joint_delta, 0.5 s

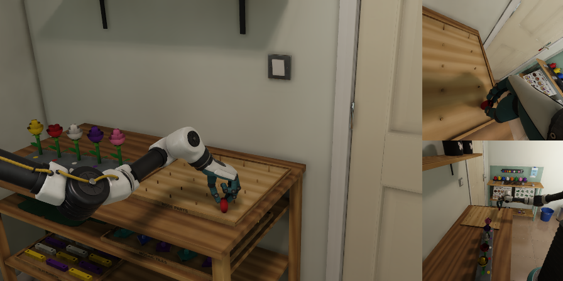R joints 23 49 62 17 -66 49, 438 -706 57, 0 -1 -100, 43 -90 1, 14, tips 15 31 125, 24 60 126, 7 61 126, -10 40 66, -21 39 60. Torso joints 380. Base. Camera -713 -872 693, 92 15 -37, 15 -99 -5

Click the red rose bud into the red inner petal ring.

R500503507503493501486t501508498i499497499m500497499r500500497l500500497 B500500500
